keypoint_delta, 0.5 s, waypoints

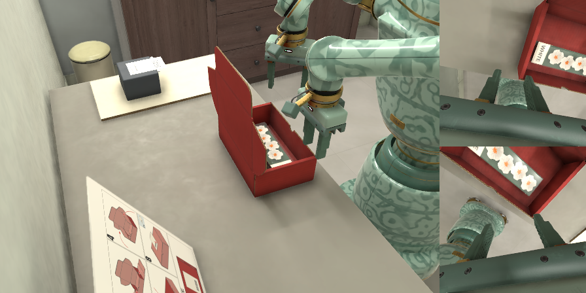R 152 542 853, 0 100 -1, -94 0 35, 70. L 186 563 644, 0 100 0, -37 0 93, 40. Base. Camera 703, -2 66 76, 100 3 0

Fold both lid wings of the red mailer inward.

R500500501 L500500500 B500522476
